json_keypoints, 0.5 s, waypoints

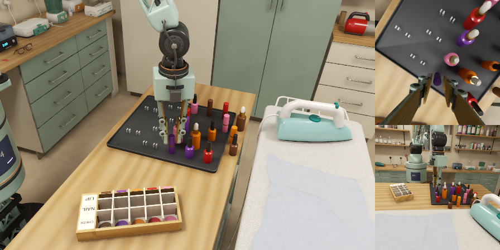R 676 225 81, -1 0 -100, 89 45 -1, 32. Camera 956 -569 729, -22 78 -58, 95 30 4
{"arm": {"points": [676.9, 225.3, 201.1, 653.1, 213.3, 81.3, 699.5, 236.9, 81.0]}}

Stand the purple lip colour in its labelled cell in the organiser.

{"arm": {"points": [676.1, 225.1, 196.0, 660.0, 216.9, 76.0, 692.1, 233.2, 76.0]}}
